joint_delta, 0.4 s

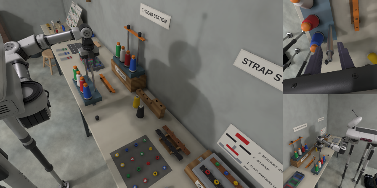R joints -97 104 76 104 74 100 -100, 585 323 262, 0 1 -100, 100 0 0, 32. Torso joints 662. Base. Camera 345 -571 830, 45 60 -67, 84 -54 8

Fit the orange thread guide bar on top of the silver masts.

R515547460431458547530500 B500500500
